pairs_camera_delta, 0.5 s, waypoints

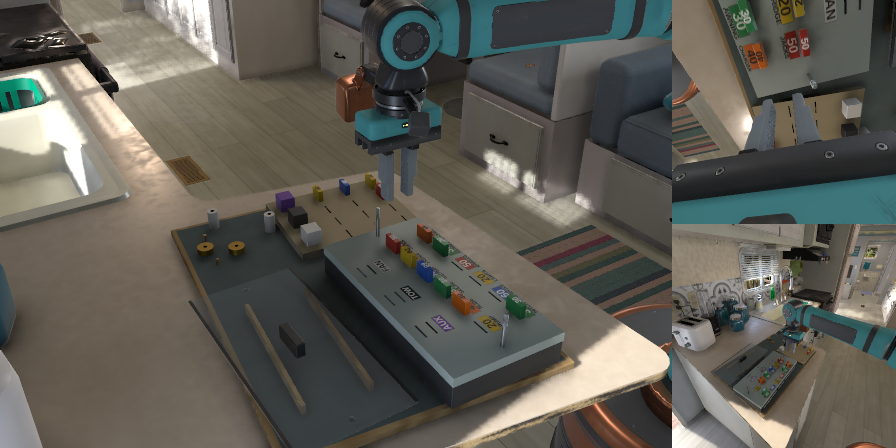R 87 -51 1027, 3 86 51, -90 25 -37, 21. Camera 608, -3 -86 -51

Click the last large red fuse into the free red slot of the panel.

position x=-13 y=-31 z=+162 rotation rx=+0.6 ry=+2.3 rz=+1.5
